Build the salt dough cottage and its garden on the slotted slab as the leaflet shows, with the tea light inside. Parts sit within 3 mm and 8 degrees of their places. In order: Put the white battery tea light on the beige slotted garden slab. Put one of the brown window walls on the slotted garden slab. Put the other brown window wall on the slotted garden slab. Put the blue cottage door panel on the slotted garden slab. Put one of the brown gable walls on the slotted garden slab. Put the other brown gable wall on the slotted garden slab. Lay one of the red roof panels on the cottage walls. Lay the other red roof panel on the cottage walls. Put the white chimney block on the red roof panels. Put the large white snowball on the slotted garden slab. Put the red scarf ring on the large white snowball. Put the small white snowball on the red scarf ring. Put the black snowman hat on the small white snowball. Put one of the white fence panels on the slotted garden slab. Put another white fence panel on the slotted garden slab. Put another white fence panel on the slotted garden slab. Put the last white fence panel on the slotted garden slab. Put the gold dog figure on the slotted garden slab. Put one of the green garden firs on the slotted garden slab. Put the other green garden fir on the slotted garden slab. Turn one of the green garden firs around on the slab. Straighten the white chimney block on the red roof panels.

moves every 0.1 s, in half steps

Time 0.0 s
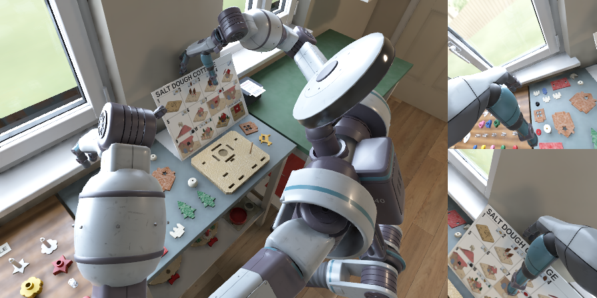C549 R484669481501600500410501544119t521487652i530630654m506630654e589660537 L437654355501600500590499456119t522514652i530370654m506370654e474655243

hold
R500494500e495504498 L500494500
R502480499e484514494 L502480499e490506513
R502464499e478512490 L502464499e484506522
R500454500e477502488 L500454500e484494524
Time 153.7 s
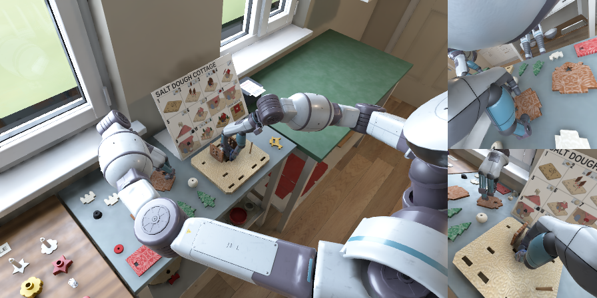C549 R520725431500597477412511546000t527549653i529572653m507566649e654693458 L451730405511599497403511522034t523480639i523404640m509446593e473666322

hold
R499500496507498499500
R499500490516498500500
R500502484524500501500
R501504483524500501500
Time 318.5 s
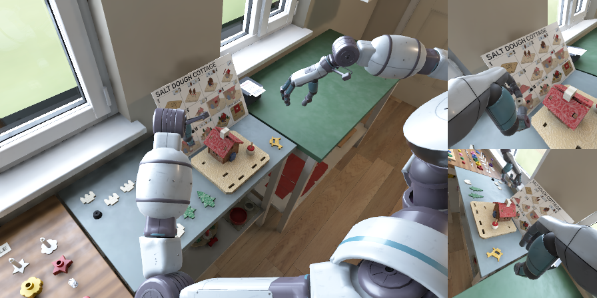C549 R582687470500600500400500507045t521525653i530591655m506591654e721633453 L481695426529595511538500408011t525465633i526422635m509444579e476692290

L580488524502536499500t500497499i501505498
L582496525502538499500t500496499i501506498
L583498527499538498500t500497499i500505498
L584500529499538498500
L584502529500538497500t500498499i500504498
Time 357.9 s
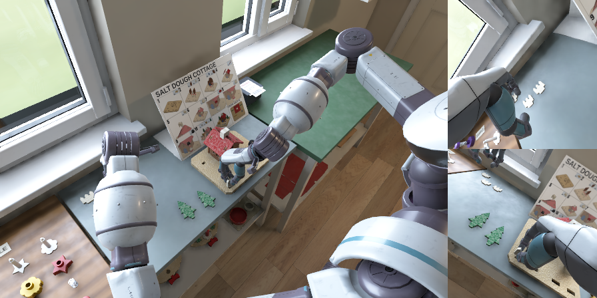C549 R519722396502599486422510561001t524551652i529574653m505571652e614626467 L424710380496595470561479424033t523478638i523405640m509445593e471683270

L498500501501498502500
L488502502503486500500
L480504501503472497500
L474506501506462498500
L474508501506460498500
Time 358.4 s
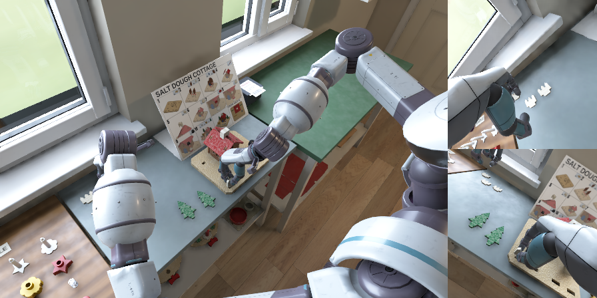C549 R519722396502599486422510561001t524551652i529574653m506571652e615626467 L420711380503596473576480438033t523478638i523405640m509445593e471684272

L473508499506460500500
L473506499504462502500
L474508501504462502500
L474510501507462502500
L476510499505462503500
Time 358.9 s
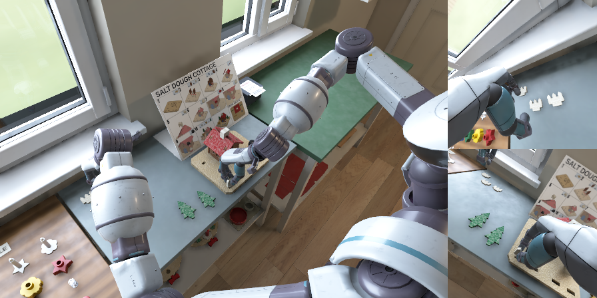C549 R519722396502599486422510561001t524551652i529574653m506571652e614626467 L414713381510597479592483464033t523478638i523405640m509445593e472687278

L476510499505462503500
L476508499507462505500e503504519
L476510499507462505500e501504517
L477512501505462506500e504506520
Rt501520492i500488496m501491495 L479512500505462506500e507508523
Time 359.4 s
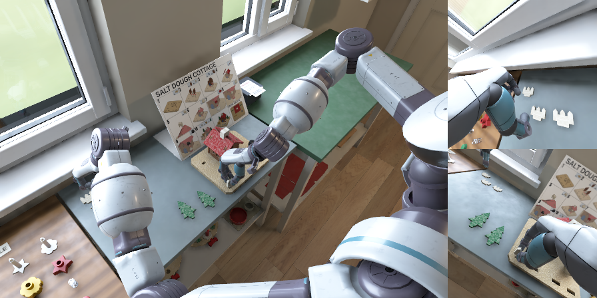C549 R519722396502599486422510561001t524551652i529574653m506571652e614627468 L408716381513599489599487496033t523478638i523405640m509445593e473689283

L477510498506462508500e507508520
L479512500506462508500
L479516500506462508500
L477514501506462510500
L479514500506464510500
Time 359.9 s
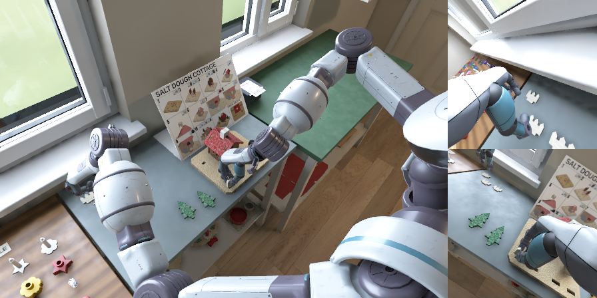C549 R519722396502599486422510561001t524550652i530574653m506570652e614626467 L402719381508600499595492530033t523478638i523405640m509445593e475691289

L479514500506464510500
L479516500506462510500
L480516501507462512500
L480518501506464513500
L482520500505466512500e505502527
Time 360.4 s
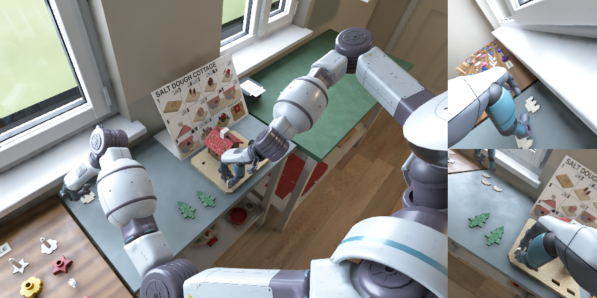C549 R519722396502599486422510561001t524550652i530574653m506570652e614626467 L396723382497600507579498562033t523478638i523405640m509445593e478694297

L482522500505468509500
L484526500505472509500
L491530502502482506500
L496530501
L498518501
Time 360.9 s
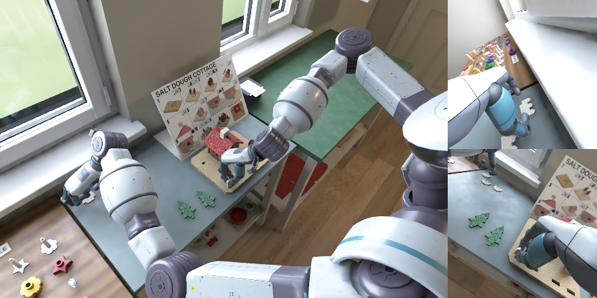C549 R519722396502599486422510561001t524550652i530574653m506570652e614626467 L393729382491599509567500574033t523478638i523405640m509445593e480695302

hold
hold
L502500499
hold
hold
hold
